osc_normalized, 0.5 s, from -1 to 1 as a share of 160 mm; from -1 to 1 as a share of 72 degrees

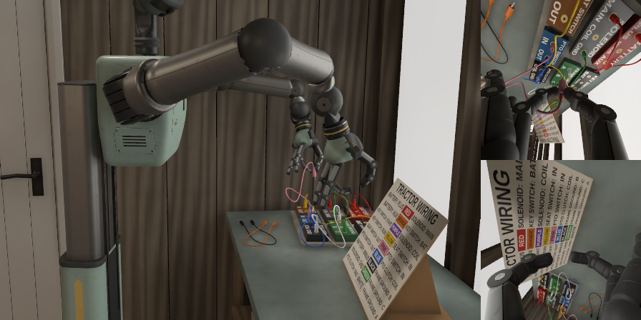R 592 -127 295, 37 7 -93, -88 -28 -37, 22, tips 0 -20 129, 23 102 129, 0 19 131, -23 102 129. L 544 513 215, 21 -41 -89, 91 42 3, 4, tips 0 12 144, 23 -88 140, 0 -9 146, -23 -78 145. Base. Camera 363 -1385 606, -4 98 -19, 100 5 1

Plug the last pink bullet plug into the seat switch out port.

[-0.001, -0.003, 0.000, 0.000, 0.000, 0.000, 0.64, 0.000, 0.000, 0.000, 0.000, 0.000, 0.000, 0.000, 0.000, 0.000, 0.000, 0.000, 0.000, -0.077, 0.223, -0.529, 0.002, 0.100, 0.308, 1.00, 0.000, 0.000, 0.000, 0.000, 0.000, 0.000, 0.000, 0.000, 0.000, 0.000, 0.000, 0.000, 0.000, 0.000, 0.000]
